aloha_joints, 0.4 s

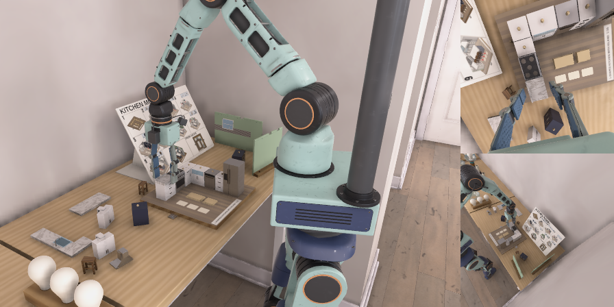R joints 28 41 5 109 -6 30 -88, 460 -191 97, 1 0 -100, -93 36 -1, 62. Torso joints 454. Base. Camera 92 839 662, 13 -90 -41, -99 -15 1
[0.491, 0.710, 0.088, 1.896, -0.107, 0.532, -1.533, 0.45, 0.454, 0.000, 0.000, 0.000]

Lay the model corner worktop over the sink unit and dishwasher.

[0.432, 0.669, 0.112, 1.850, -0.122, 0.628, -1.520, 0.45, 0.454, 0.000, 0.000, 0.000]
